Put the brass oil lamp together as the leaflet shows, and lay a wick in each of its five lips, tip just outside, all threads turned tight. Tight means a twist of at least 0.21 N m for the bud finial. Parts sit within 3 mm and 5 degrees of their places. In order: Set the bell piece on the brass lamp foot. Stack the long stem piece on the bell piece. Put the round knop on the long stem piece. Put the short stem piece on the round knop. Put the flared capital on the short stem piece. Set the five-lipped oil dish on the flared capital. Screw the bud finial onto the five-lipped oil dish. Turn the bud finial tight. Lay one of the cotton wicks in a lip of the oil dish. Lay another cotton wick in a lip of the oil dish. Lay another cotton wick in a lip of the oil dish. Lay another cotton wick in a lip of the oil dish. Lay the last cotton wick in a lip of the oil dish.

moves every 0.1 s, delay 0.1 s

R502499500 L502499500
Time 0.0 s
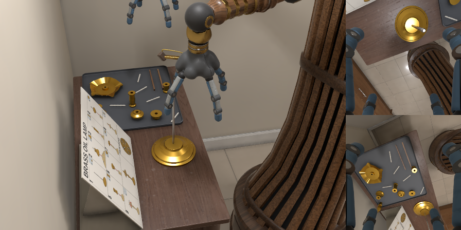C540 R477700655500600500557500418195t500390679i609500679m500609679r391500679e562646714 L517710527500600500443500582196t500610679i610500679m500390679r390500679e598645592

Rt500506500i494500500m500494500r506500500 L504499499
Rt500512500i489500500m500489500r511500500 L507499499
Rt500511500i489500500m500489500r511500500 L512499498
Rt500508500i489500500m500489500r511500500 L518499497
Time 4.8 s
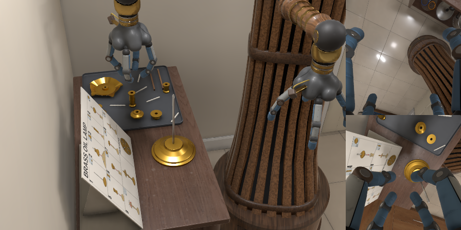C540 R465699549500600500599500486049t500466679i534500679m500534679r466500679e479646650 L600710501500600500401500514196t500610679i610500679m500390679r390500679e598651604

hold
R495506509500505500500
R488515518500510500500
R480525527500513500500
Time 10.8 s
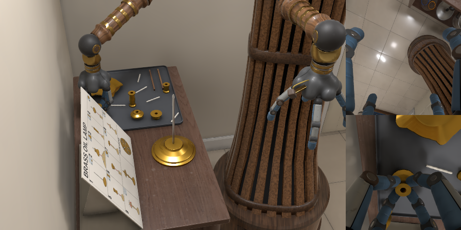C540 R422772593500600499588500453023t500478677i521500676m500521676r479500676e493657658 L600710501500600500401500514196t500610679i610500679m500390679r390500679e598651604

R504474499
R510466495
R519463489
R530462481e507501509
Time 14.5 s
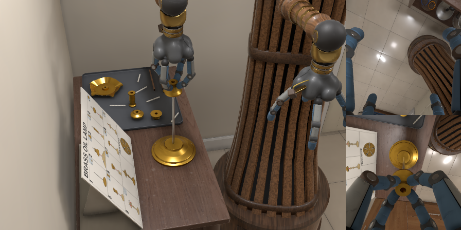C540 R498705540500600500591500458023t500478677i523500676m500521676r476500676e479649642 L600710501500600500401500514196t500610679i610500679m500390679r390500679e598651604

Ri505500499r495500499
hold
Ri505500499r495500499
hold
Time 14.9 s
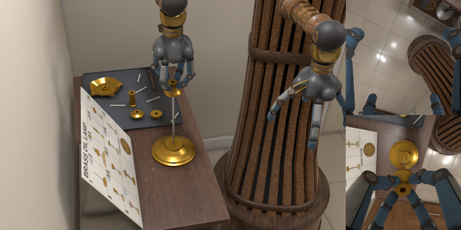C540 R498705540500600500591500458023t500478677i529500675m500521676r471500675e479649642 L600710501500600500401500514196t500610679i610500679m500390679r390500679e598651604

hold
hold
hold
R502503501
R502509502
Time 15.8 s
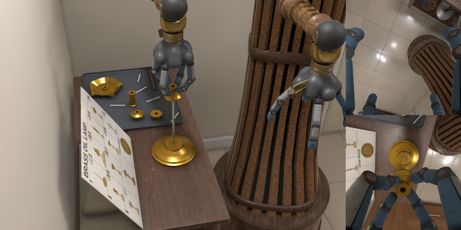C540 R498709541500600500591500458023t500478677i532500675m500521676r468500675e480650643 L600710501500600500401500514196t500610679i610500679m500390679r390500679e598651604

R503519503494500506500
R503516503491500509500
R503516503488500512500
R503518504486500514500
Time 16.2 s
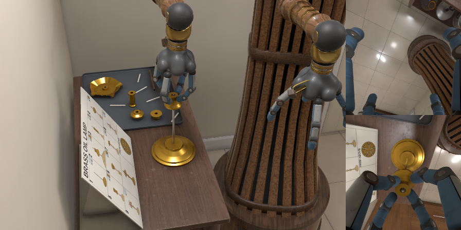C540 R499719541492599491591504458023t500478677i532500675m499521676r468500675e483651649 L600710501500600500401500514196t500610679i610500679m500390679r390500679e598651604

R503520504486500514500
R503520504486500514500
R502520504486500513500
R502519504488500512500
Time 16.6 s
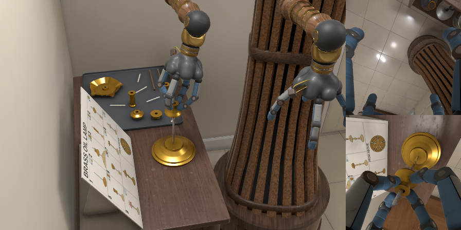C540 R499728541472592471589513456023t500478677i532500675m499521676r468500675e490652661 L600710501500600500401500514196t500610679i610500679m500390679r390500679e598651604

R501519503491500510500
R500521502494500507500i505500499r495500499
R499527501i504499499e507506499
R499533501i505498499m504481489e505508495
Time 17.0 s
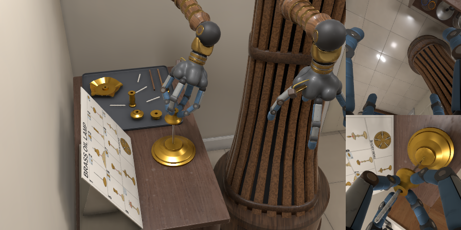C540 R500736541461582458587518454023t500478677i532501673m497521676r467500674e496654667 L600710501500600500401500514196t500610679i610500679m500390679r390500679e598651604

R499535501i507497501r494500500e506509494
R499535502i509497503r493500501e508509493
R500534502i510498503r493500501e508509492
R500532502e508510491
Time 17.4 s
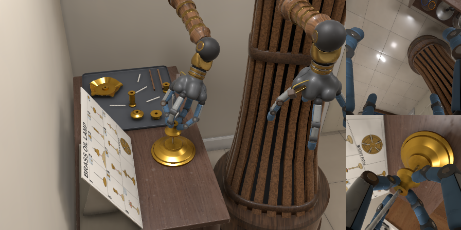C540 R499751541461582458587518454023t500478677i538498672m498521676r460500674e499658665 L599710501500600500401500514196t500610679i610500679m500390679r390500679e597651604

R500527501e507509492
R500519501i508502501r493500500e505507494
R500510502e503503496
R500502501500500501500i506502501r493500501e501501498
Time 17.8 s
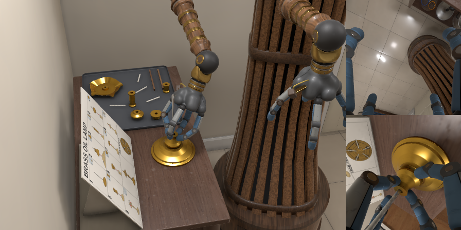C540 R499762541460582458587518454023t500478677i545497674m497520676r455500675e502661662 L600710501500600500401500514196t500610679i610500679m500390679r390500679e598651604

Rr492500501e500501498
Rr492500500
Rt500495499m500505500r493500500
R501501501t500494499
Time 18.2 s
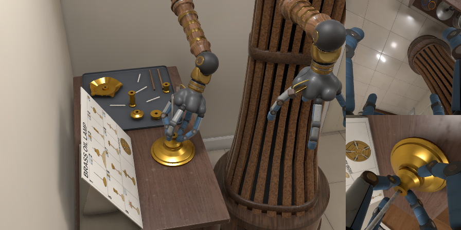C540 R499763541460581457587518454023t500478677i552500675m496520676r445500675e502661662 L600710501500600500401500514196t500610679i610500679m500390679r390500679e598651604

R501500501t500494499
Rt500494499m500505500
R501499501t500493502i500500502m502505500r499500502
Ri499500502m503507502r501500502
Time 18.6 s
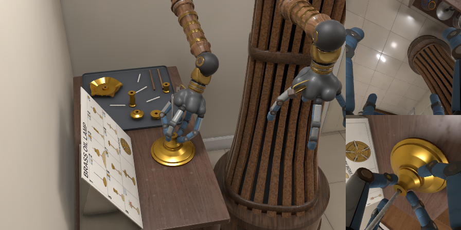C540 R499764541460581458587519454035t500471676i552500676m496525675r441500675e503661662 L600710501500600500401500514196t500610679i610500679m500390679r390500679e598651604

Rm503509503
Ri500500502r500500502
Rt500500501m501504502
hold
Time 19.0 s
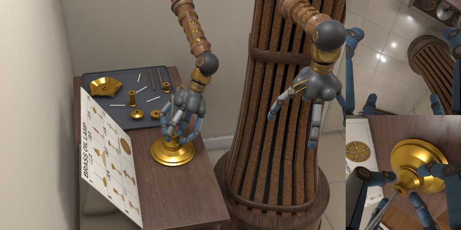C540 R499764542460581458587519454049t500466678i552500678m499534678r441500678e503661662 L600710501500600500401500514196t500610679i610500679m500390679r390500679e598651604

R501499500i502501501
Ri503501502
Ri503502502
R502499502t500495500i497500500m500504500r503500500
R511495507i492500500r508500500
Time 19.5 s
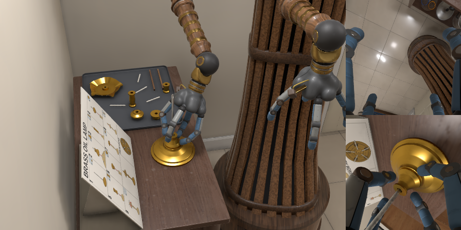C540 R499764542460581458587519454050t500466679i552499679m500535679r440500679e502661662 L600710501500600500401500514196t500610679i610500679m500390679r390500679e598651604

R521491514i488500499r512500500
R530489523i494500499r512500500
R533489529t500499500i495500500r512500500
R525491534t500501499i497500499m500498499r501500499e501489521
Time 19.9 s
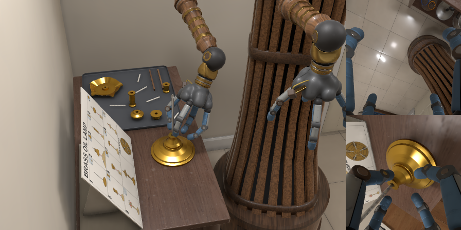C540 R507760547460581458587519454059t500461679i543500679m500539679r451500679e504660667 L600710501500600500401500514196t500610679i610500679m500390679r390500679e598651604

R512494537t500505498i492500498m500493497r503500498e495483523
R491494543501500499500t500499500i499500500m500501500r504500500e488472528
R473492547503500497500t500498501r503500501e479461531
R460492546506500494500r502500501e467453524
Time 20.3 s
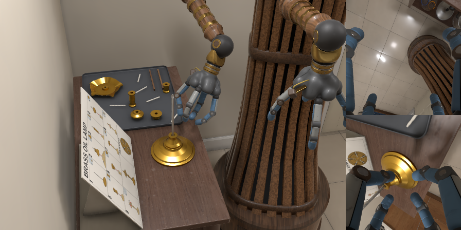C540 R512757564460581458587519454053t500463678i537500678m500536677r456500678e503652678 L600710501500600500401500514196t500610679i610500679m500390679r390500679e598651604

R454492542509500491500r502500501e467453519
R451493538511500489500e478458519
R452493535511500489500e480462513
R454493532511500490500e491473513
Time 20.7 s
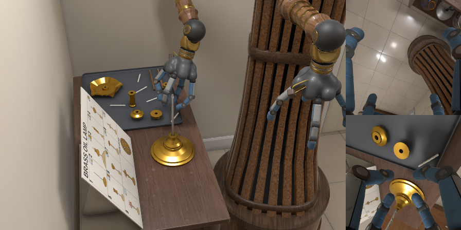C540 R492755583470590469589514456060t500460679i540500679m500540679r459500679e491633688 L599710501500600500401500514196t500610679i610500679m500390679r390500679e597651604

R457494529511500490500e503488512
R457495530511500489500e505495508
R454495532512500488500e498497501
R456496530511500489500e495501495
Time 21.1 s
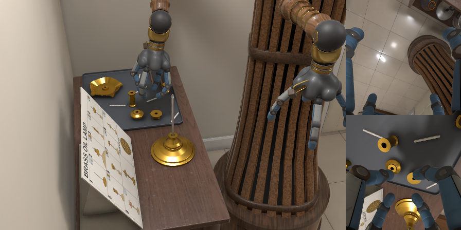C540 R472753596485598485590507458060t500460679i540500679m500540679r460500679e490625693 L600710501500600500401500514196t500610679i610500679m500390679r390500679e598651604

R465499523509500491500e499509492
R478506516507500494500e507519491
R491514508e514527492
R499515503501500500500e514524494
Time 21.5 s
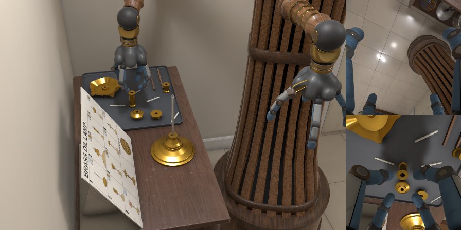C540 R456753607500600499591500458060t500460679i540500679m500540679r460500679e491629691 L599710501500600500401500514196t500610679i610500679m500390679r390500679e598651604

R502508502e507513496
hold
hold
hold
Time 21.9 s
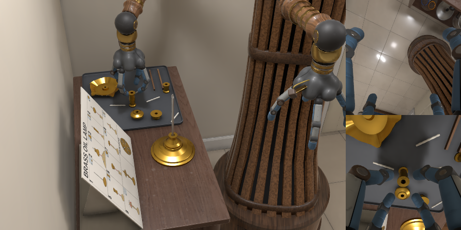C540 R455757608500600500591500458060t500460679i540500679m500540679r460500679e495635690 L600710501500600500401500514196t500610679i610500679m500390679r390500679e598651604

hold
R501508500500501500500t500502500i498500500m500498500r503500499e508513495
R501517500t500505500i495500500m500495500r506500499e517525491
R502519501t500505500e520528490
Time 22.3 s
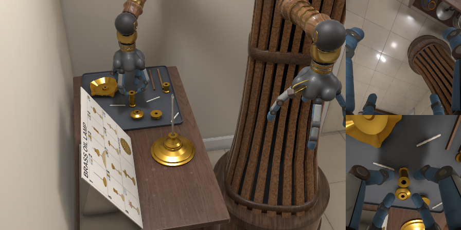C540 R455758608500600500591500458060t500460679i540500679m500540679r460500679e496637689 L599710501500600500401500514196t500610679i610500679m500390679r390500679e598651604

R502516501t500505500i495500500m500495500r505500500e519525491
R501509501t500502499i497500499m500497499r503500499e511515493
R501503501t500508497i489500496m500489496r511500496e503505496
Rt500502499i498500499m500498499r502500499e499501498
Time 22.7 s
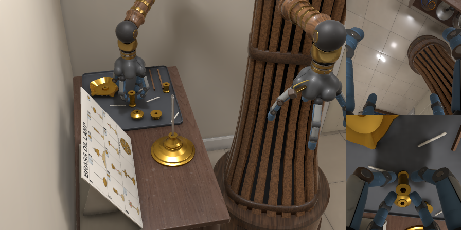C540 R455766608500600500590499457048t500467679i534500679m500534679r466500678e504646686 L600710501500600500401500514196t500610679i610500679m500390679r390500679e598651604

R501499501t500505498i493500497m500493497r507500497
Rt500496502i504500503m500504503r495500503
hold
Rt500501502i500500503m500500503r500500503
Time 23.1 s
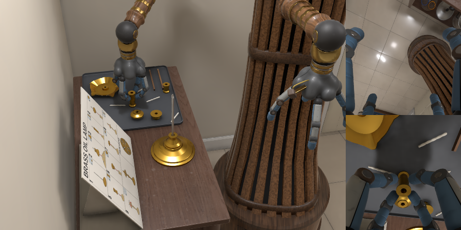C540 R455766608500600500590500457038t500471677i528500676m500528676r472500676e504646686 L600710501500600500401500514196t500610679i610500679m500390679r390500679e598651604

Rt500509501i492500501m500492501r508500501
Rt500512500i488500500m500488500r513500500
Rt500503499i494500498m500494498r505500498
Rt500509496i485500493m500485493r514500493
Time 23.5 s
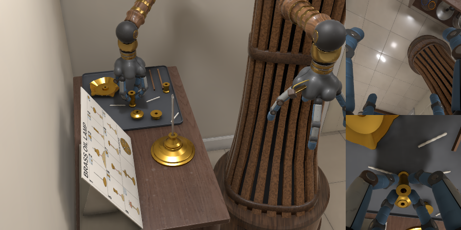C540 R455766608500600500590500457029t500476679i525500680m500525680r475500680e504646686 L600710501500600500401500514196t500610679i610500679m500390679r390500679e598651604

Rt500501500i497500499m500497499r503500499
Rt500508498i489500496m500490496r511501496
Rt500512494i481501490m500482490r519501490
Rt500516490i476500485m500477485r524501485
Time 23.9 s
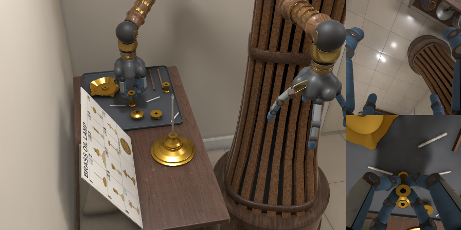C540 R455766608500600500590500457020t500480678i520500678m500519678r480499678e504647686 L600710501500600500401500514196t500610679i610500679m500390679r390500679e598651604

Rt500512492i480500487m500480488r520500488
Rt500510494i483500490m500483490r517500490
hold
Ri482500490r518500490
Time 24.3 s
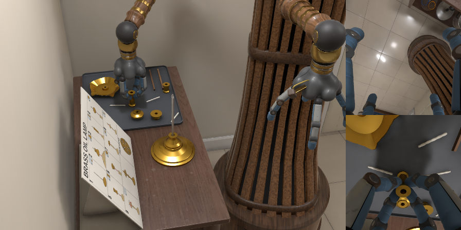C540 R455766608500600500590500457015t500482677i518500677m500517677r482500677e504647686 L600710501500600500401500514196t500610679i610500679m500390679r390500679e598651604

Ri482500489
hold
R502492501
R502480500
R504470495e499494506
R510464487e510506502
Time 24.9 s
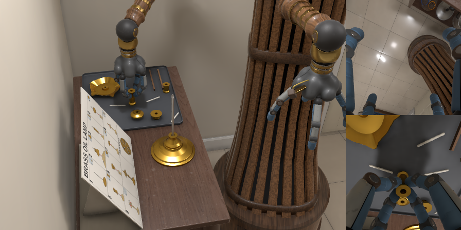C540 R455763607500600500591500457015t500482677i518500677m500517677r482500677e504645688 L600710501500600500401500514196t500610679i610500679m500390679r390500679e598651604

R517461477e510510497
R523461466e499507491
R526461460e491506486
R528461457
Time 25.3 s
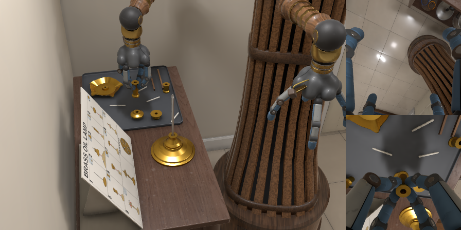C540 R462746598500600499590500457015t500482677i518500677m500517677r482499677e507647688 L600710501500600500401500514196t500610679i610500679m500390679r390500679e598651604

R528460457
R526459458e479504476
R525459460500499499500e475502472
R525457460e477505468
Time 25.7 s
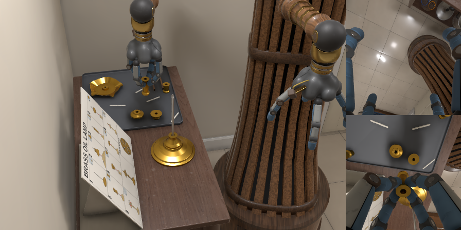C540 R472731581500600500590500457015t500482677i518500677m500517677r482499677e501650679 L600710501500600500401500514196t500610679i610500679m500390679r390500679e598651604

R524454459
R522452460500500500500
R523454460
R526459458
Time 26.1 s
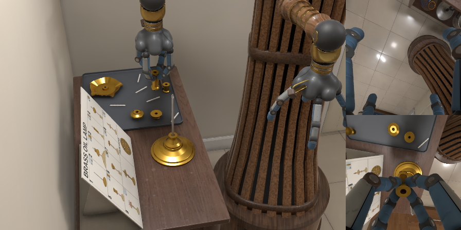C540 R484709561500600500591500458015t500482677i518500677m500517677r482499677e492653664 L600710501500600500401500514196t500610679i610500679m500390679r390500679e598651604

R528469461e481502451
R526481468e475489462
R519494478t500510495i483500490r518501489e473480476
R510507489e478480490
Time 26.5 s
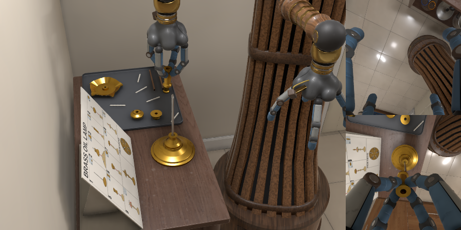C540 R495696544500600500591500458015t500482677i518500677m500517677r482499677e483653643 L600710501500600500401500514196t500610679i610500679m500390679r390500679e598651604

R504511498e486485500
R501506502e494493503
Rt500509495i484500491m499485491r517501490
hold
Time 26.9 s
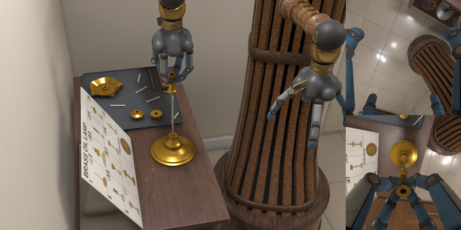C540 R498699541500600500591500458015t500482677i518500677m500517677r482500677e476646641 L599710501500600500401500514196t500610679i610500679m500390679r390500679e598651605

hold
Ri505500500m499485492r495500500
hold
hold
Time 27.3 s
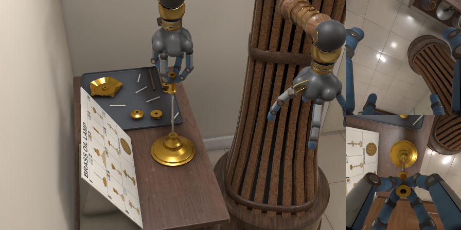C540 R498699540500600500591500458015t500482677i518500677m500517677r482500677e476647641 L600710501500600500401500514196t500610679i610500679m500390679r390500679e598651604

Ri505500500r495500500
Ri505500500m501485491r495500500
Ri505500500r495500500
Ri505500500r495500500
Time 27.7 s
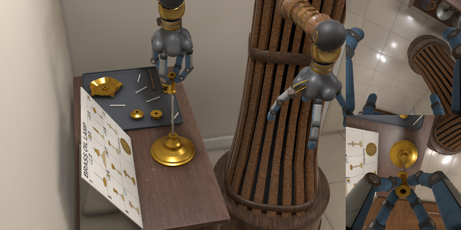C540 R497699541500600500591500458015t500482677i524500677m499517677r476500677e476647641 L600710501500600500401500514196t500610679i610500679m500390679r390500679e598651604

hold
hold
hold
R503504502
